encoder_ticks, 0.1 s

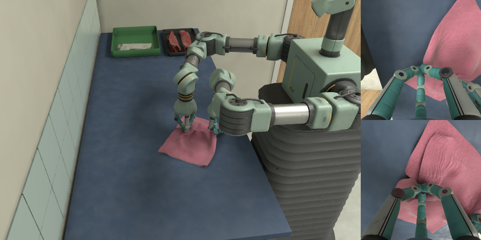R joints 87 28 -94 97 -126 102 67, 506 -115 26, 0 0 -100, -87 49 0, 0, tips 0 -4 146, 6 3 144, -9 8 146. L joints 94 7 -99 110 -119 97 107, 384 -42 53, 0 0 -100, 83 56 0, 3, tips 0 7 145, -2 -3 144, -16 -10 144. Torso joints 341. Base. Camera 660 934 874, -10 -79 -61, -99 13 0
3033,2369,976,3156,620,3205,2810,0,0,-4,146,6,3,144,-9,8,146,3117,2132,922,3298,693,3149,3265,3,0,7,145,-2,-3,144,-16,-10,144,341,0,0,2048

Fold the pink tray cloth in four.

3026,2368,975,3152,616,3199,2811,14,0,14,134,-13,-8,130,13,-8,129,3117,2132,922,3298,693,3149,3265,7,0,-10,135,-20,11,128,1,0,134,341,0,0,2048
